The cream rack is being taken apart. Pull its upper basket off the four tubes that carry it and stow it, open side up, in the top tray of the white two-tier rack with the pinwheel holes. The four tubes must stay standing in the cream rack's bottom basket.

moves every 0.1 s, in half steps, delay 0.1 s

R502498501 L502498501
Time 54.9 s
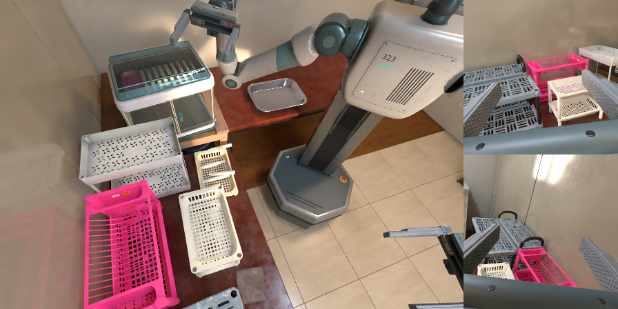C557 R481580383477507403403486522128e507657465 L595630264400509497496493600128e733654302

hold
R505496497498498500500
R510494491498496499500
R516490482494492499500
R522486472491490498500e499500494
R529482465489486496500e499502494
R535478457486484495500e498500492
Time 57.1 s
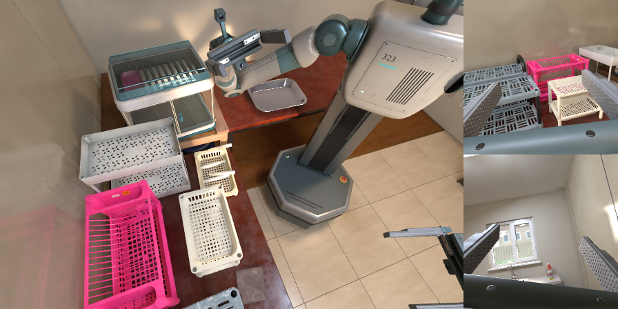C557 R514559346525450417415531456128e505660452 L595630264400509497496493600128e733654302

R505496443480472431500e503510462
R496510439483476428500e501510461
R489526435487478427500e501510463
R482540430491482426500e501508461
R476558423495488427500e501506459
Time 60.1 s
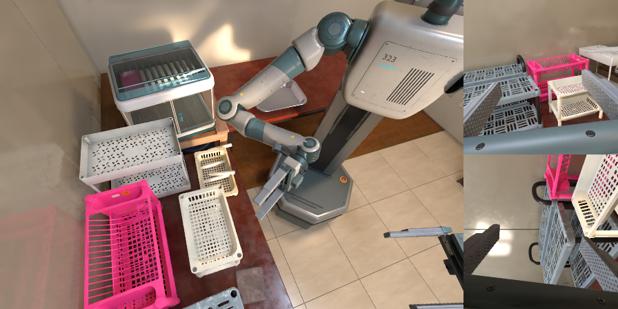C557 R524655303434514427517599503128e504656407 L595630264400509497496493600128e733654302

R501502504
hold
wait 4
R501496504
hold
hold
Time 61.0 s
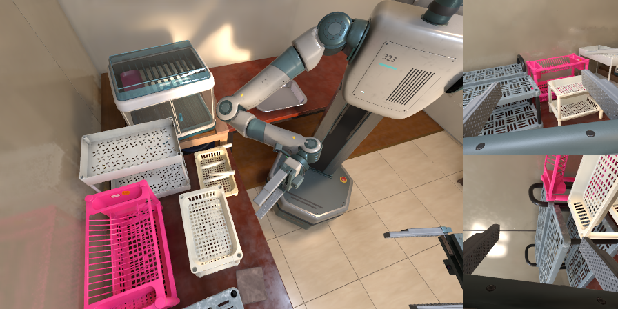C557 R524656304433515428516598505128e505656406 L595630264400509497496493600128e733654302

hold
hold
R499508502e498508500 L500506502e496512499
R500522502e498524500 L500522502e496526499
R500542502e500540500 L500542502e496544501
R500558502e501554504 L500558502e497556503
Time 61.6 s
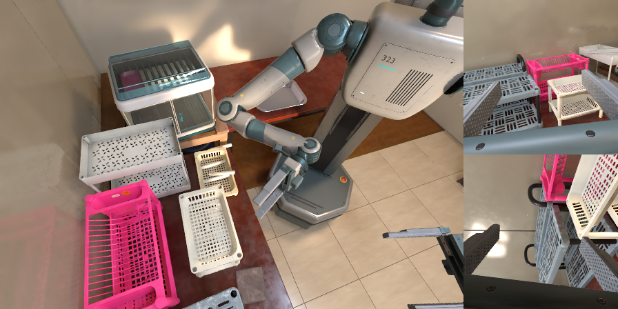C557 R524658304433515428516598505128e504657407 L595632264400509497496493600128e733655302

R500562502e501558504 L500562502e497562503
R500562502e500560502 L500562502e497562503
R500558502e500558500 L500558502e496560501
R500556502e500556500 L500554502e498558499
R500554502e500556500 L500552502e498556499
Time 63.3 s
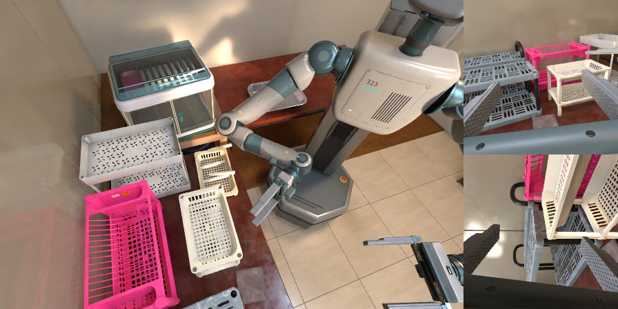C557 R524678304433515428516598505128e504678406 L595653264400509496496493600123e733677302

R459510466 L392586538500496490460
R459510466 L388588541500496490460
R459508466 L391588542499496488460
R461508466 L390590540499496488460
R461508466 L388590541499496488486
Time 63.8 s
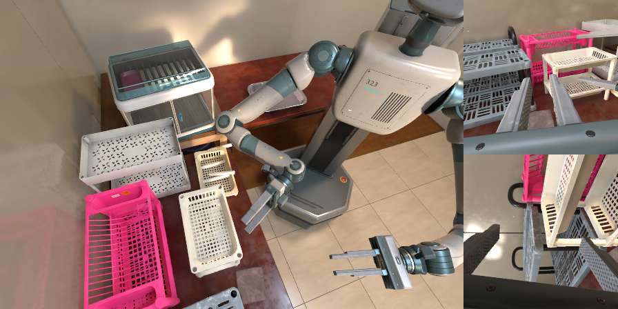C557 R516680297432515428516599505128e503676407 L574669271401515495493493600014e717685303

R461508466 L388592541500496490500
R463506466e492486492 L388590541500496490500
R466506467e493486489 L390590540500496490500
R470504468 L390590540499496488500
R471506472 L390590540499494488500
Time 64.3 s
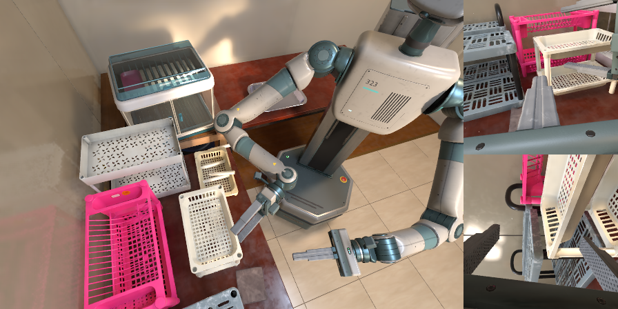C557 R508682290432515428516599505128e501674405 L550689279403523492491494599000e692696310

R475504473 L390590540499494488500
R478502476 L387588537500496490500
R481502480 L386584531500496492500
R483500481 L383576519
R486502483 L383568507499498496500
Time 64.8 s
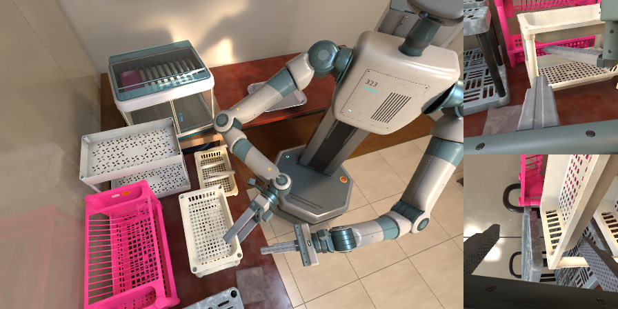C557 R503683285432515428517598505128e501673404 L530705285405529490488494599000e674699317

R488500484 L393554498499498496500
R490502486 L408544493
R491500488 L428532490
R493500489 L447522492
L468512493
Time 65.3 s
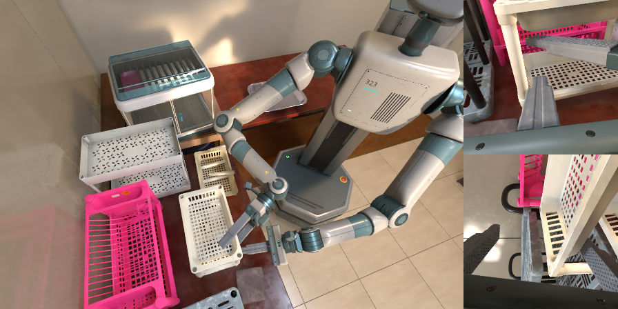C557 R500684282433515428517598505128e501672403 L509717285405531489487495599000e654693320

hold
L495502497
hold
hold
L502496501
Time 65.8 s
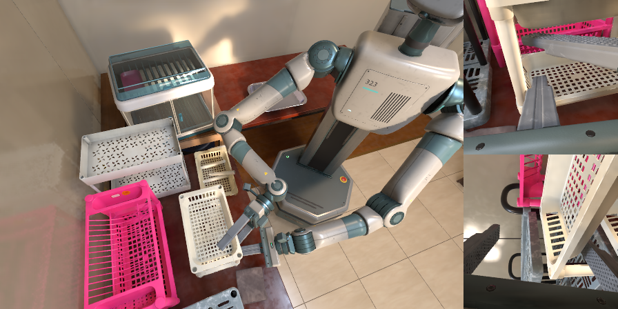C557 R500684281433515428517598505128e502672402 L505719284406531489487495599000e649690320

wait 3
R504496499
hold
hold
R502494500 L502504501
R500492500 L502512501
R500488500 L500518502
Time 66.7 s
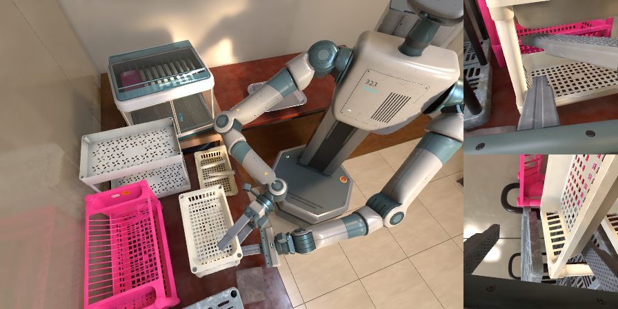C557 R500684281433515428517598505128e502672402 L505719284406531489487495599000e649691320

R500486502 L501520504e494490491
R502484501 L503524503e494490491
R502484501 L505532503
R500484500 L505538503
R500482500 L506542501
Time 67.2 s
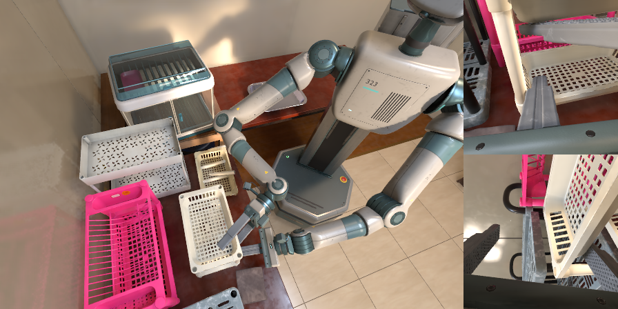C557 R500682281433515428517598505128e501672402 L504720284405529489487495599000e648689318

hold
R500482500 L509542502
hold
hold
L509544502
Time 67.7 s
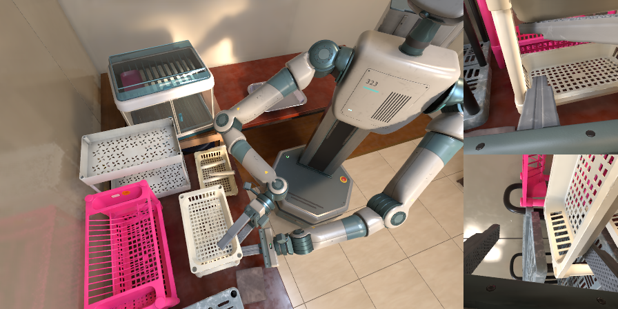C557 R500682281433515428516599505128e501672402 L504720284405528489487495599000e648688318

R500480500
L509546502
R500478500 L509548502
hold
L509550504
R502476500 L511552504
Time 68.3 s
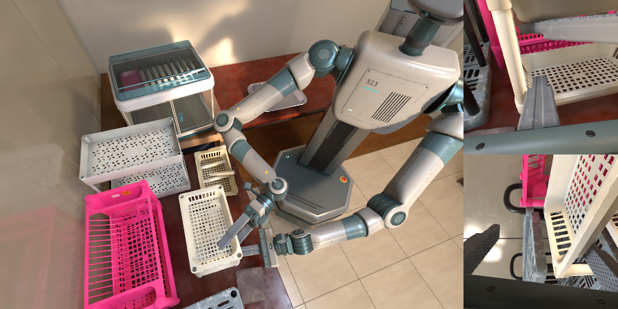C557 R500682281433515428516599505128e501672402 L504720284404527489487495599000e648688318

hold
hold
L511552504
hold
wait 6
L511554504
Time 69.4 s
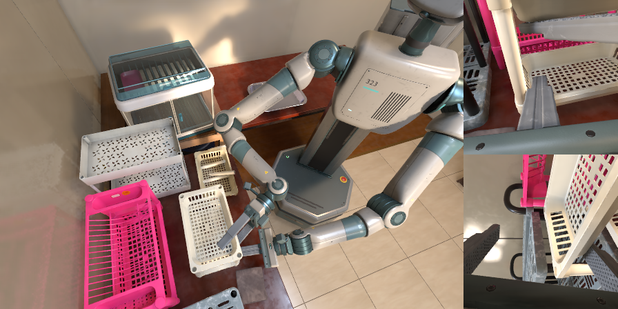C557 R500682281432515428516599505128e501672402 L504720284404527489487495599000e648688318

R501474498
hold
L511556504
hold
R502472500
L511558504
hold
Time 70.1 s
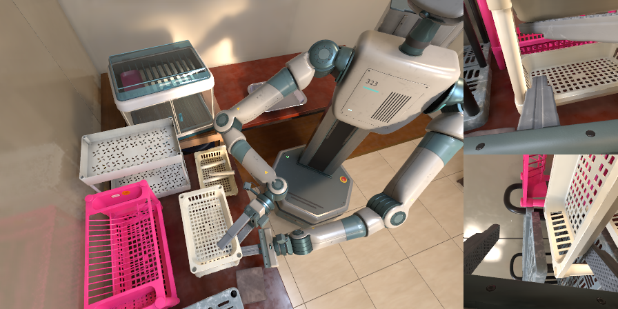C557 R500682281433515428516599505128e501672402 L504720284404527489487495599000e648688318

hold
hold
hold
L514558505
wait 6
R500470498
hold
L515560505
hold
R500468498
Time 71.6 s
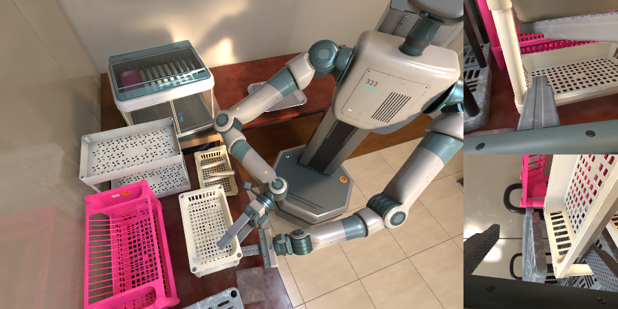C557 R499682281433515428516599505128e501672402 L503720284404526489487496599000e648688318

Re492482492
hold
R500466498
hold
L518560506
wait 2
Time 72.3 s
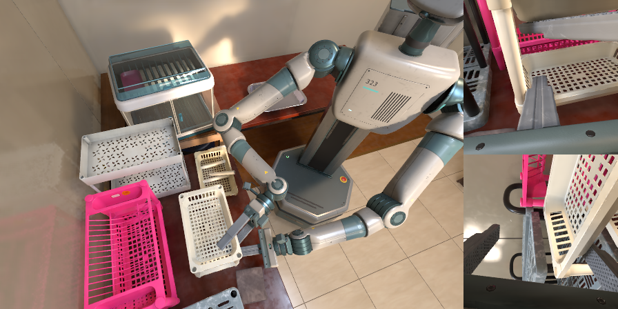C557 R499682281433515428517598505128e501671402 L503720284404526488487496599000e648688318

R498466499
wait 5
L518562506
hold
L520562506
hold
hold
R498464499
L520564508
hold
hold
L522564507
hold
hold
L522566507
hold
R496462499
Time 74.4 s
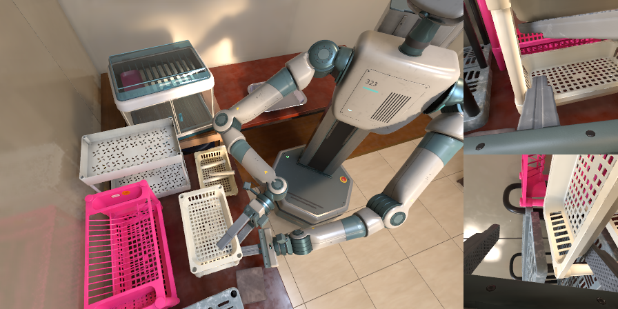C557 R499682281433516428517598505128e501671402 L503720284404525488487496599000e648688318

hold
L524566507
hold
R495462497 L524568507
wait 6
R496462499
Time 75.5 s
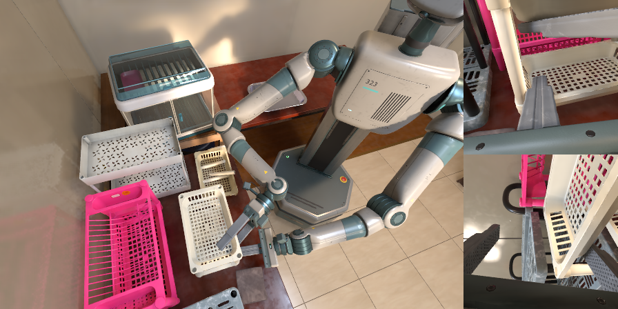C557 R499682281433516428517598506128e501671402 L504720284404525488487496599000e648688318

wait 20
L524570507
R493462497
hold
R493460497
hold
hold
hold
L524572507
hold
hold
hold
hold
hold
R493458497 L524574507
hold
hold
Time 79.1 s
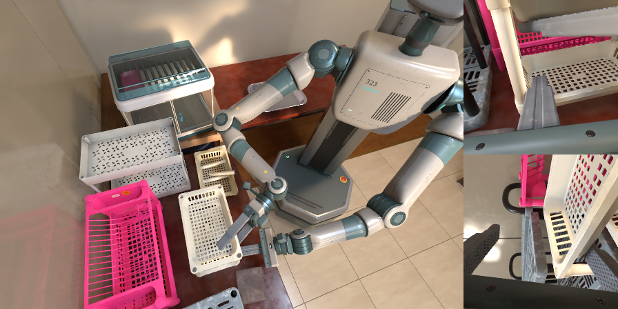C557 R499682281433516428518598506128e501670402 L504720284404525488487496599000e648689318

hold
hold
L526574506
hold
L526576506
hold
R491458498
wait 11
R493456496
hold
L526578506
R491456498
R491456498
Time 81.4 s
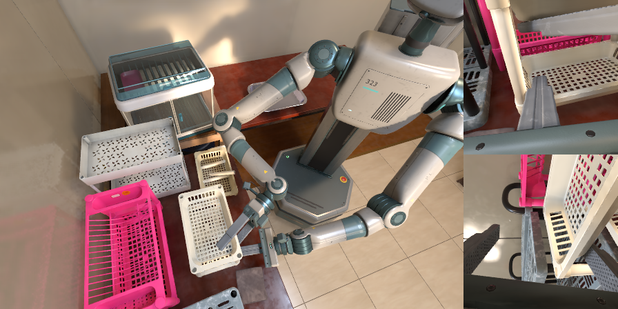C557 R499682281433517428518598506128e501670402 L504720284404524488487496599000e649689318

hold
L526580506
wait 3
R491454496
hold
L526582506
hold
hold
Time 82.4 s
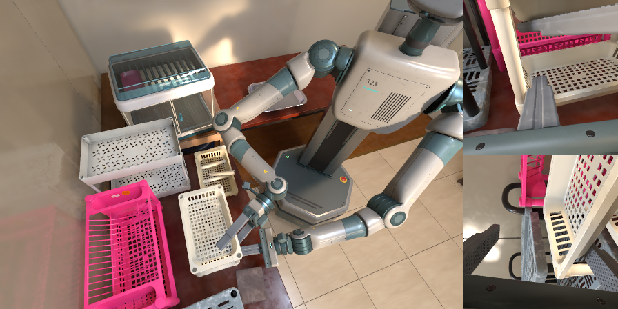C557 R499682281433517427518598506128e500670402 L504720284404524488487496599000e649689318

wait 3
L528584506
hold
R491452498
hold
hold
R491452496
L528586506
hold
R502498500500500500500 L502498501500500500514
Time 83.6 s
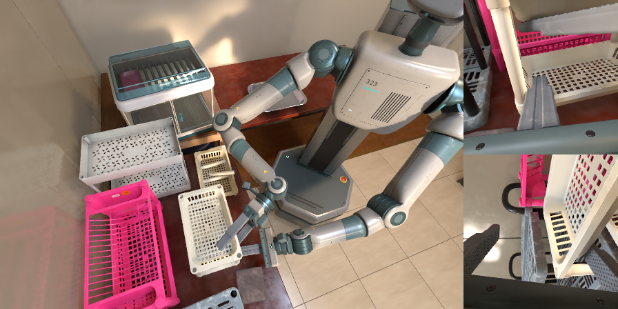C557 R499682281433517427518598506128e500670402 L504720285404524488487496599000e649689318

L502498501500500500505
hold
hold
R502498501
hold
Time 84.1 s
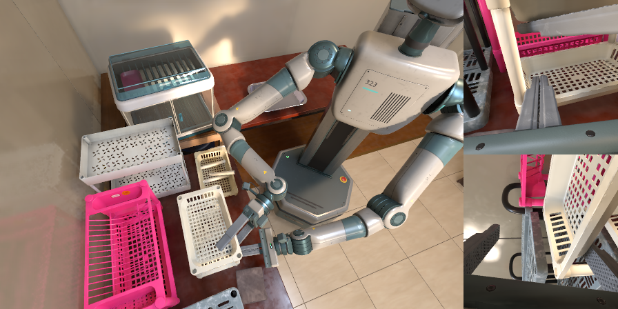C557 R499682280433517427518598506128e501671402 L504720284403523488487496599000e649689318

hold
hold
hold
hold
hold
R502492501 L507510504501500498500
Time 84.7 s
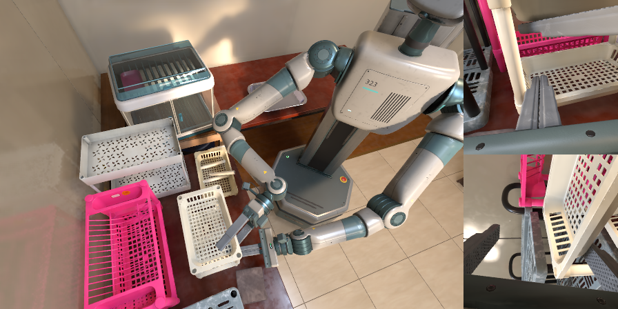C557 R499682280433517427518598506128e501671402 L504720284404523488487496599000e649689318

R500486502 L510520506501500496500
R500480502500500502500 L514528507503500493500
R498476500 L516538507502500491500
R498472500 L518546508504500489500
R496468501499502502500 L520552508
R496464501 L522560507503502487500
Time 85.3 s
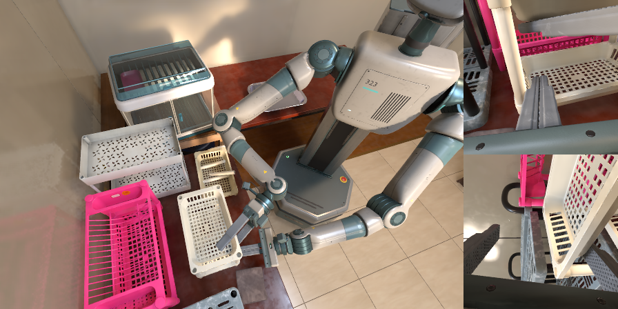C557 R499682280433517427518598507128e501671402 L504720284404525488487496599000e649689318

R494462499 L525566509
R493458497 L526570506505500486500
R493456497 L527574508505500485500
L529578508
R491454498499500504500
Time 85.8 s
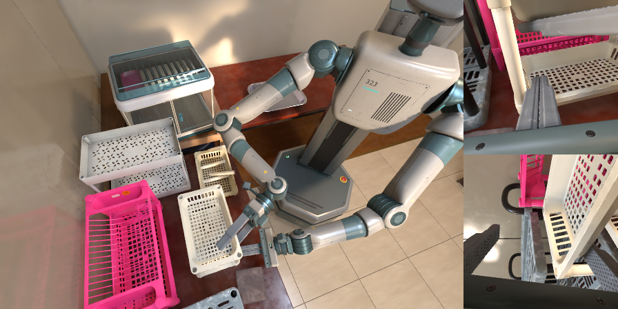C557 R499682281433517428518598506128e501671402 L504720285404525488487496599000e649689318

L529580508
hold
hold
hold
hold
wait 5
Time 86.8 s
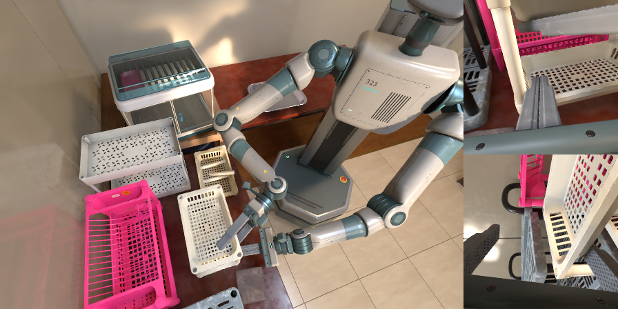C557 R499682281433517427518598506128e501671402 L504720285404524488487496599000e649689318

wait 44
R489456496 L528580506
hold
R487458497 L530580505
R486458495
R485458495
R485460495 L532580507
R483460496
hold
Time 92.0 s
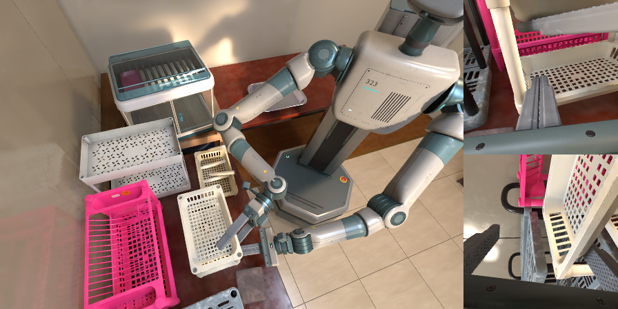C557 R499682281434518427519598507128e501671402 L504720285404524488487496599000e649689318

R482460494
R482460494
hold
hold
L532580507
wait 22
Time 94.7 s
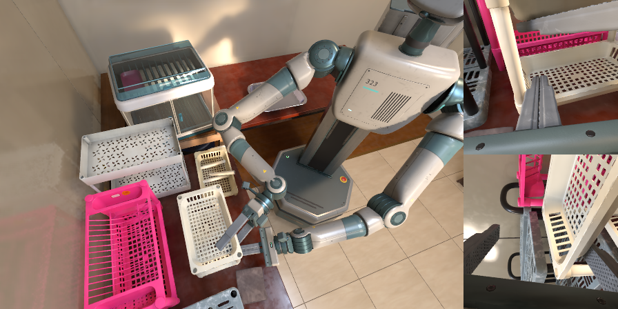C557 R499682281434518427519598507128e500671402 L504720285404524488487496599000e649689318

hold
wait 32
R489472498e494486493 L528568504
R494482499 L521558501
R498490500 L516544500
R502500501 L510530498
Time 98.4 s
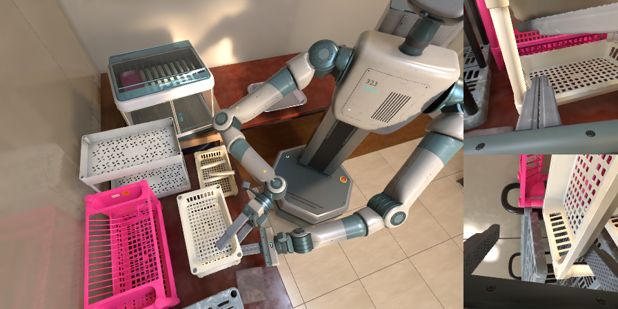C557 R499682281433517427519598506128e500670402 L504720285404526488487496599000e649690318

R505506503 L507516496
R510512506 L505502497
R515514511 L504492501
R522514515 L505482505
R520506514 L504482507501500498500
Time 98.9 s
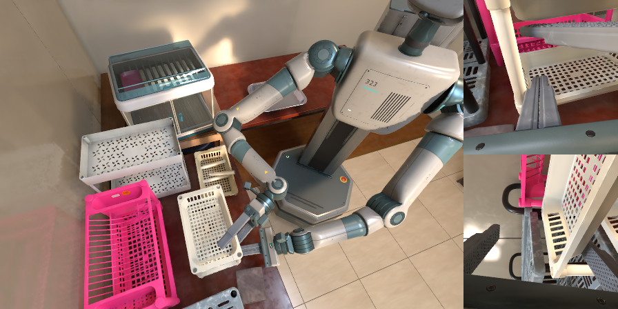C557 R500683282433515428517598505128e501672402 L505720285406531489487495599000e649690319

L504482507
hold
hold
hold
hold
hold
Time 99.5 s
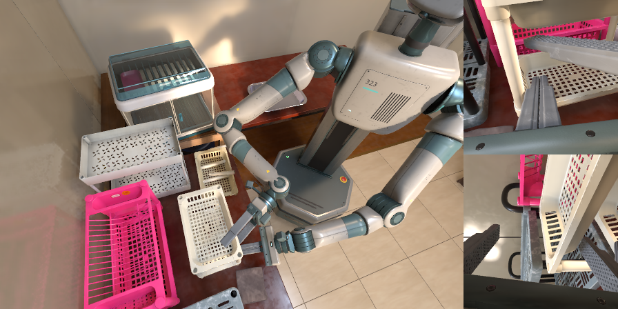C557 R502684283433515428516598506128e501673403 L505718286406532489487494599000e649690319

hold
L503496503
L505494505
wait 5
Re518528506
Re532552513
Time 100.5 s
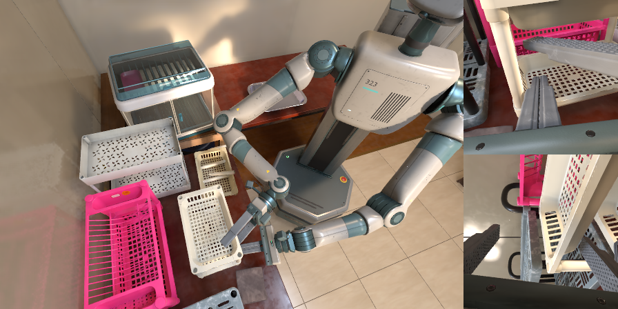C557 R502684283433515428516598506128e502673403 L505718286406532489487494599000e650691320

Re546570520
Re554576520
Re560576519
Re565576515
Re569574515
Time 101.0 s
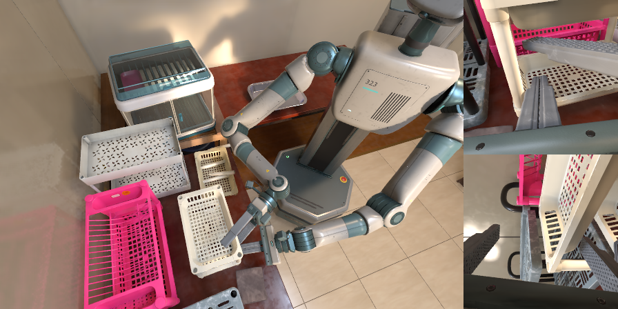C557 R502684283433516428517598506128e509684407 L505718286406532489487494599000e650691320

Re575574511
Re580572508
Re575562505
hold
hold
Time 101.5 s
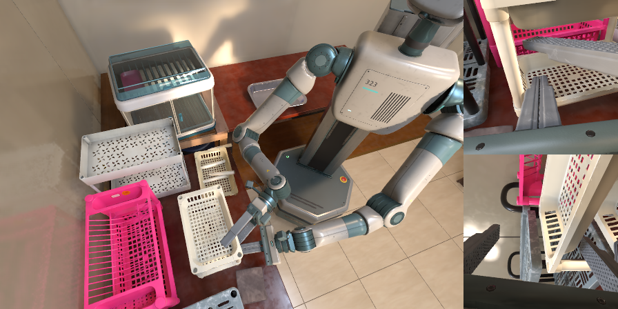C557 R502684283433516427517598506128e525700409 L505718286406532489487494599000e650691320

hold
hold
hold
R517490545500506500500 L497496515500502500500
R525484591502512501500 L493496532502504500500
R520476631504520501500 L484498561504508499500
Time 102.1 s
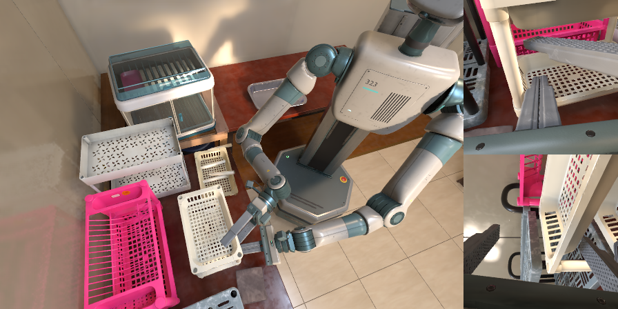C557 R502684284432516428517598506128e526701410 L505718286406532489487494599000e650691320

R503468645505526503500 L476498584504512501500
R483464648505532503500 L471498597506514501500
R466464646505534503500 L471498603506516501500
R460468628505532503500 L468496610506516501500
R460472610504528501500 L467496615506518501500
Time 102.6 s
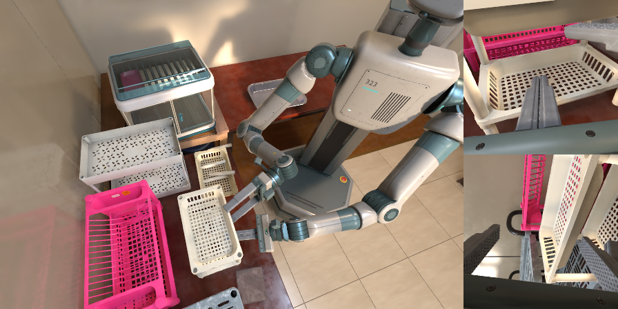C557 R502679310422517440516598506128e528704422 L500718301405532497494491599000e647692324

R463482580502524501500 L468498610506518501500
R464488558502518501500e488492517 L472498599506516501500
R475494535 L478498581506512501500
R486496518 L483498566504510499500
R496496509500504500500 L488496552504508499500
